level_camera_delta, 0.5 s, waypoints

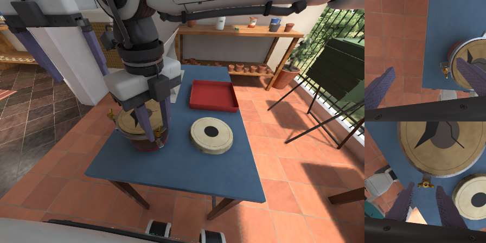R -63 251 210, 0 100 0, 70 0 71, 45. L -297 165 349, 0 100 0, 100 0 9, 128. Base. Head 8 46. Camera 406, 0 72 69, 100 0 0

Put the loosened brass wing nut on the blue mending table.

R494500506500500500460 L500500500 B500500500
